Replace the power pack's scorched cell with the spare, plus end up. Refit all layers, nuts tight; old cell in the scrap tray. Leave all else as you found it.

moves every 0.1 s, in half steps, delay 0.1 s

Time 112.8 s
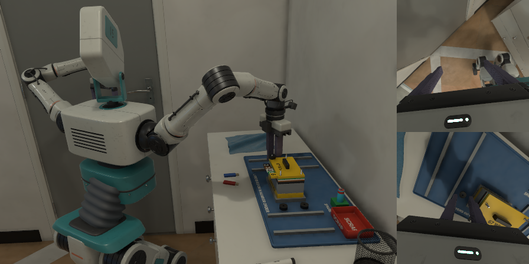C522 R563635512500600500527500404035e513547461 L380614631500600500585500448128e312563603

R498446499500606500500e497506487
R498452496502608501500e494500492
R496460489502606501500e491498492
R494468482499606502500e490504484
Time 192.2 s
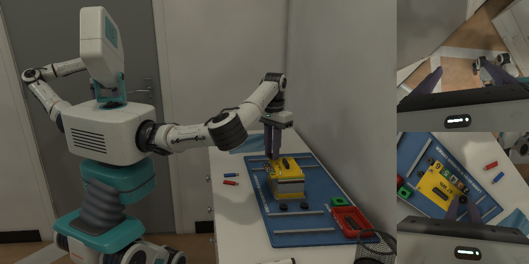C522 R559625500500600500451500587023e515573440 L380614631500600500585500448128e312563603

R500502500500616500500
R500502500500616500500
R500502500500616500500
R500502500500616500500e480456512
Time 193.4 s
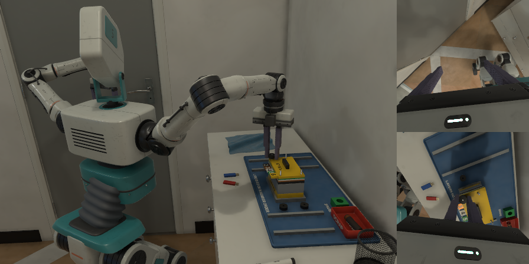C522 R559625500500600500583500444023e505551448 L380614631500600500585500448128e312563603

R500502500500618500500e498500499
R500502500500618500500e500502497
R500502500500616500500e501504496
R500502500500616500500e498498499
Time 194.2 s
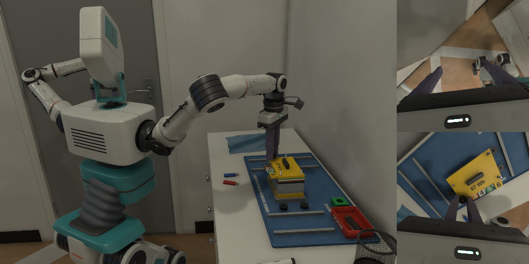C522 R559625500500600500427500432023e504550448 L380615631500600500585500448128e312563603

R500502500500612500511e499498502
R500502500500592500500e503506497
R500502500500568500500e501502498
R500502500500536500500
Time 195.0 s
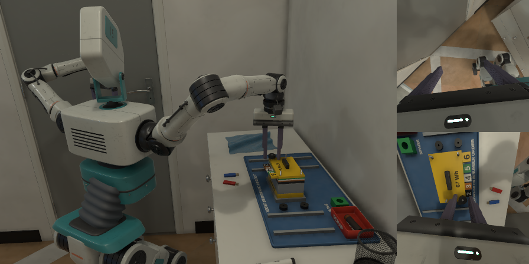C522 R558625500500600500403500524034e504550448 L380614631500600500585500448128e312563603

hold
R500498500500450500500
R500500500500402500500
R501500498500388500500
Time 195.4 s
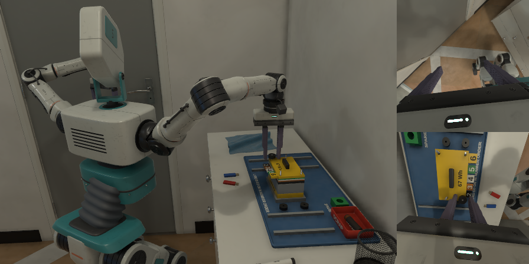C522 R558625500500600500400500497034e505552447 L380614631500600500585500448128e312563603

R500500500500388500500
R500500500500388500500e522546482
R500500500500386500500
R500500500500386500500
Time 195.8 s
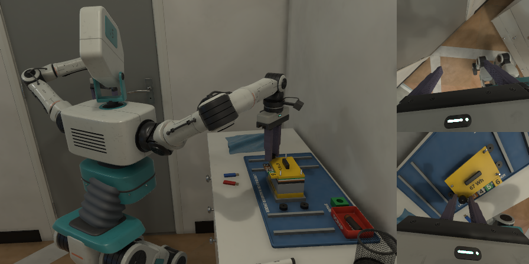C522 R558625500500600500437500422034e510561443 L380614631500600500585500448128e312563603

R500500500500388500500
R500500500500388500500
R500502500500388500500
R500502500500388500500
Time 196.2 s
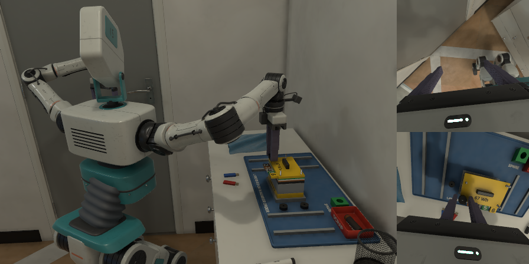C522 R558625500500600500519500402034e513569441 L380614631500600500585500448128e312563603

R500500500500386500500e503508500
R500500500500386500500
R500500500500388500500e500498500
R500500500500388500500e500496500
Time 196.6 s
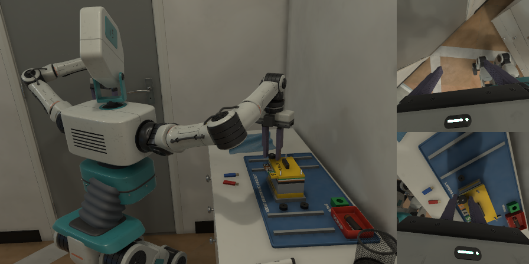C522 R559625500500600500587500452034e515573440 L380614631500600500585500448128e312563603

R500500500500386500500e497494500
R500500500500386500500
R500500500500388500500e499496502
R500500500500388500500
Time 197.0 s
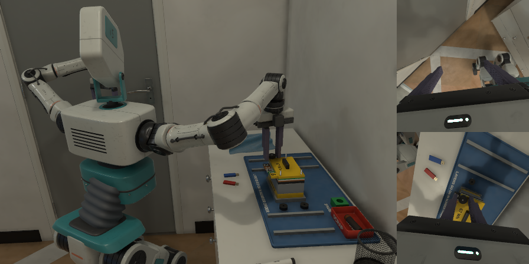C522 R559625500500600500593500536034e515573440 L380615631500600500585500448128e312563603

R500500500500386500500e499496502
R500500500500386500500
R500500500500388500500e500500500
R500500500500388500500e500498500
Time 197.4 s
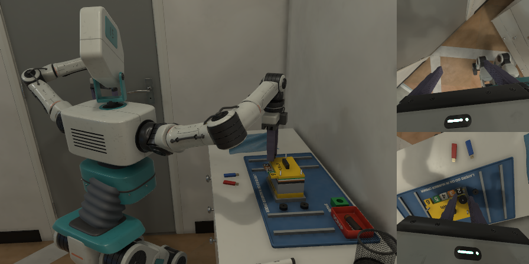C522 R559625500500600500533500594034e515573440 L380614631500600500585500448128e312563603

R500500500500392500500
R500500500500412500500
R500500500500440500484
R500500500500468500500
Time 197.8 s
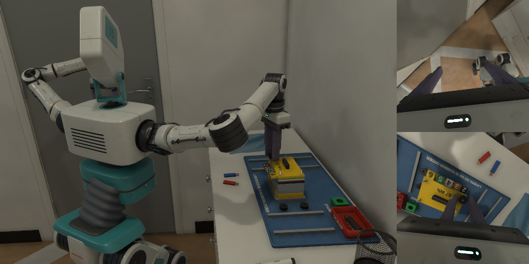C522 R559625500500600500462500592034e516575440 L380614631500600500585500448128e312563603

hold
hold
R500500500498510499500
R500500500498550499500
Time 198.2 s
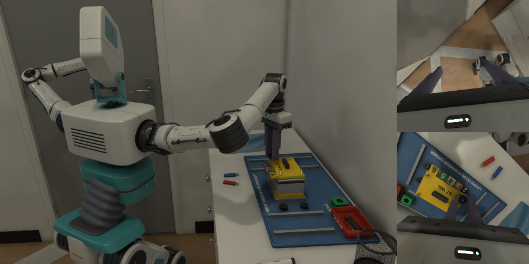C522 R559625500500600501454499589024e516576440 L380614631500600500585500448128e312563603

R500500500500594500493
R500500500500614500504
R500500500500616500500
R500500500500616500500e482462506
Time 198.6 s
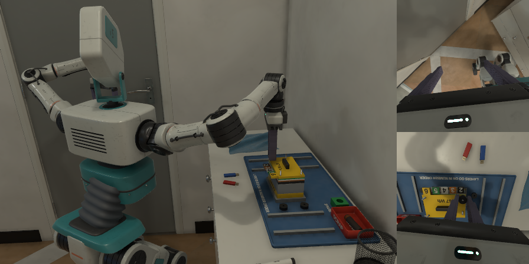C522 R559625500500600500523500597024e514572440 L380614631500600500585500448128e312563603

R500500500500616500500
R500500500500618500500
R500500500500618500500
R500500500500616500500
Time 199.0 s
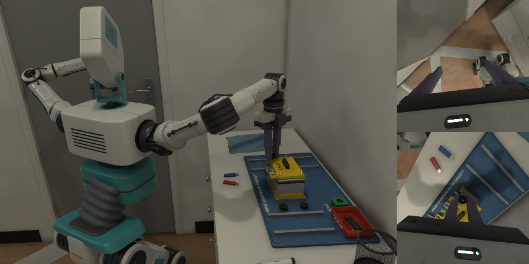C522 R559625500500600500591500542024e510563442 L380614631500600500585500448128e312563603

R500500500500616500500e478454518
R500500500500616500500
R500500500500616500500
R500500500500616500500e486474514
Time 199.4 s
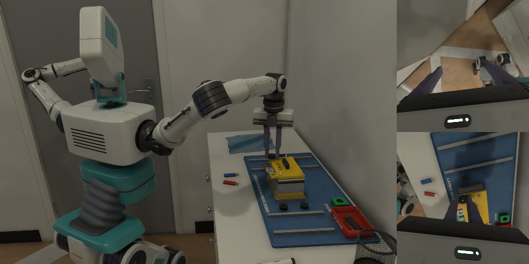C522 R559625500500600500590500456024e506554446 L380614631500600500585500448128e312563603

R500500500500616500500e497496500
R500500500500618500500e498500499
R500500500500618500500e498500499
R500500500500616500500e497498500
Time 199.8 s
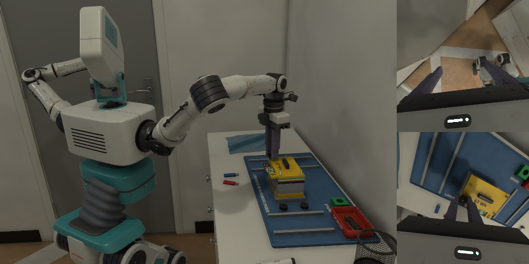C522 R559625500500600500521500402024e504550448 L380614631500600500585500448128e312563603

R500500500500616500500e498498499
R500500500500616500500e500504497
R500500500500616500500e501506496
R500500500500618500500e497498500
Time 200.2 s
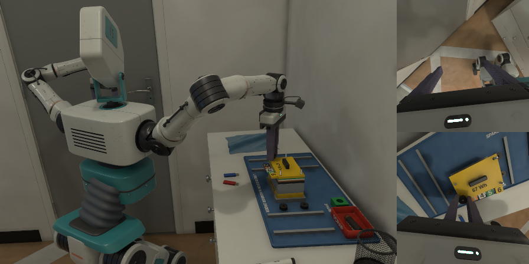C522 R559625500500600500437500422024e504550448 L380615631500600500585500448128e312563603

R500500500500618500500e499496502
R500500500500616500500e501502498
R500500500500612500510e494488508
R500500500500594500500
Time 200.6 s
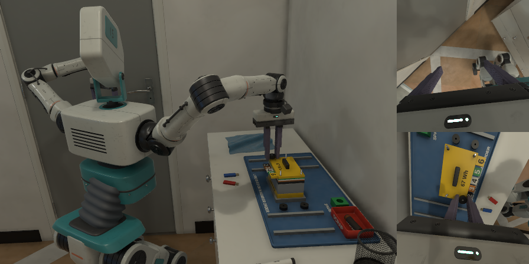C522 R559625500500600500400500500024e504550448 L380614631500600500585500448128e312563603

R500500500500568500500
R500500500500536500500
hold
hold
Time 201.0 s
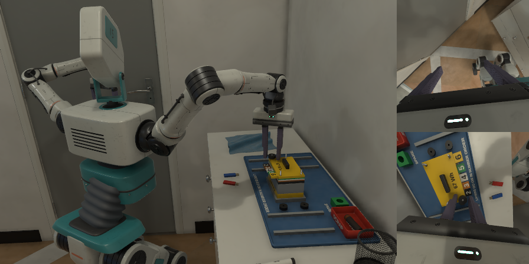C522 R559625500500600500409500542034e502546452 L380614631500600500585500448128e312563603

hold
R500500500
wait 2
R500500500500450500500
R500500500500402500500
R501502498500386500500e525550469
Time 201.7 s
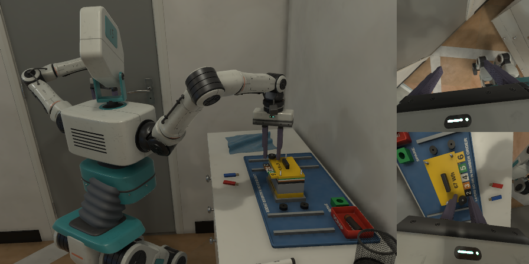C522 R558625500500600500404500527034e503547450 L380614631500600500585500448128e312563603

R500500500500384500500
R500500500498384499500
R500500500498384499500
R500500500500384500500
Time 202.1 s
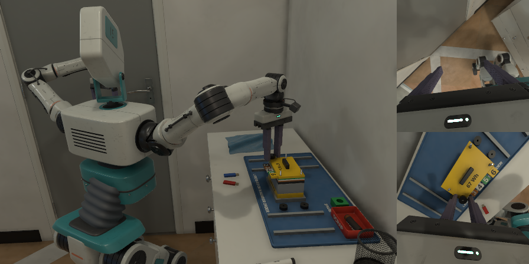C522 R559625500500600500418500442034e508558444 L380614631500600500585500448128e312563603

R500500500500384500500
R500500500500384500500
R500500500500384500500
R500500500500386500500
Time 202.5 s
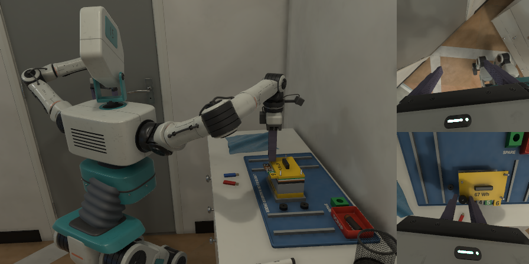C522 R559625500500600500494500400034e512566441 L380614631500600500585500448128e312563603

R500500500500386500500
R500502500500384500500e510516500
R500502500500384500500
R500500500500384500500e500498500
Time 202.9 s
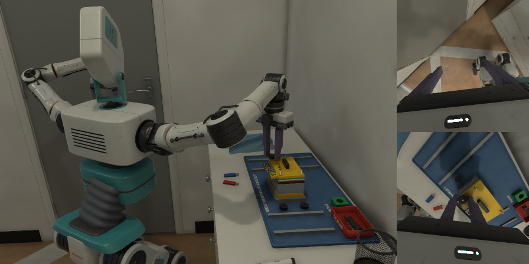C522 R559625500500600500574500432034e514572440 L380614631500600500585500448128e312563603

R500500500500384500500
R500500500500384500500e500502500
R500500500500384500500e499498502
R500498500500384500500e499496502
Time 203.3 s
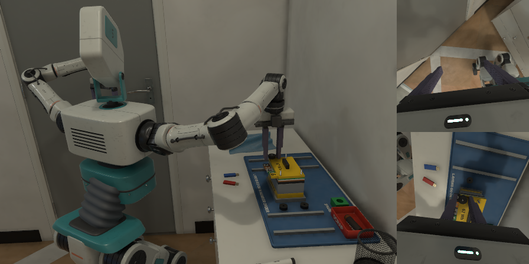C522 R559625500500600500599500515034e515573440 L380615631500600500585500448128e312563603

R500500500500384500500e500498500
R500500500500384500500e498498499
R500500500500384500500e500498500
R500500500500384500500
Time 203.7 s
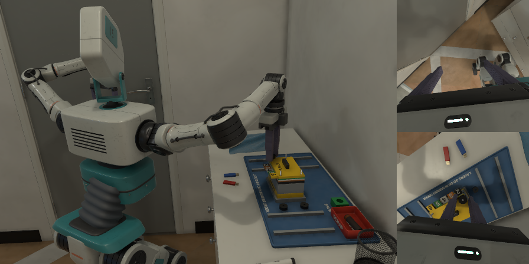C522 R559625500500600500550500587034e515573441 L380614631500600500585500448128e312563603

R500500500500388500500e500500500
R500502500500412500500
R498500499500440500484
R500500500500468500500
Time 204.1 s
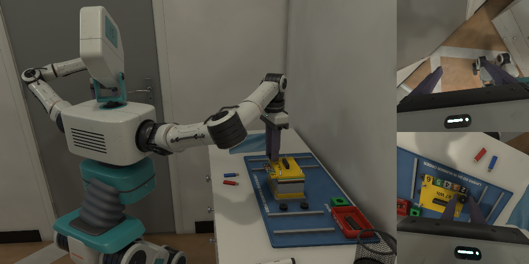C522 R559625500500600500473500596034e515573440 L380615631500600500585500448128e312563603

hold
hold
hold
hold
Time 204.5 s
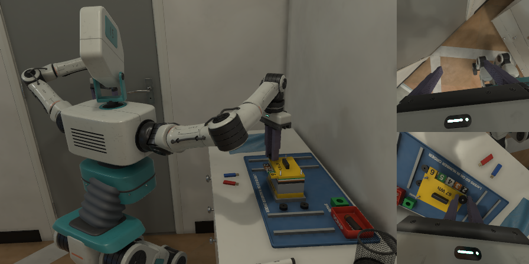C522 R559625500500600500459500591024e515574440 L380614631500600500585500448128e312563603

R500500500500508500492
R500500500500550500500
R500500500500594500500
R500500500500612500500e483464504
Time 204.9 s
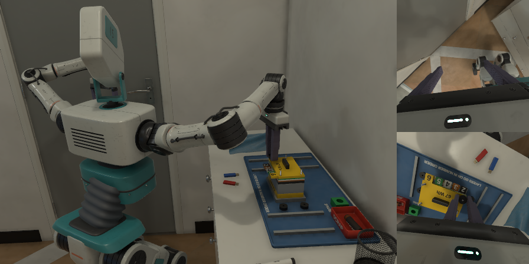C522 R559625500500600500485500599024e515573440 L380614631500600500585500448128e312563603

R500500500500616500500
R500500500500618500500
R500500500500616500500
R500500500499616502500
